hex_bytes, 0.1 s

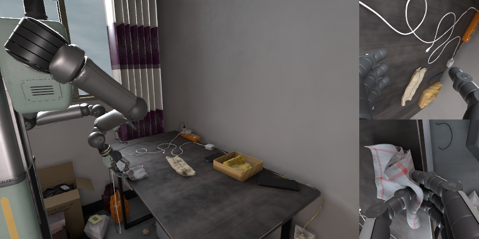R -306 499 930, 41 88 24, -77 47 -42, 1, tips 0 -12 146, 23 -1 146, 0 6 149, -23 -1 146. L -333 373 1180, 61 74 27, 52 -64 57, 90, tips 0 54 145, 23 -52 147, 0 -53 147, -23 -53 147. Base. Camera 1255, -1 23 97, 100 4 0

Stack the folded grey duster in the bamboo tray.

800800800800800800FFF800800800800800800800800800800800800800800800800800800490800800800800800800800800800800800800800800800
